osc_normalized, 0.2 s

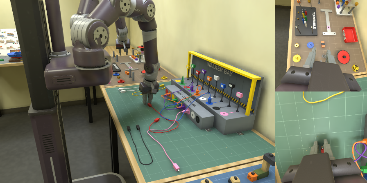R 359 66 17, -2 25 -97, 99 10 1, 20. L 346 559 186, 16 60 -78, 97 -23 3, 36. Base. Camera -3 -980 531, 26 89 -38, 96 -28 -1

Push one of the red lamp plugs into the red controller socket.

[0.010, -0.070, -0.004, 0.000, 0.000, 0.000, 0.58, 0.000, 0.000, 0.000, 0.000, 0.000, 0.000, 0.24, 0.000, 0.000, 0.000]
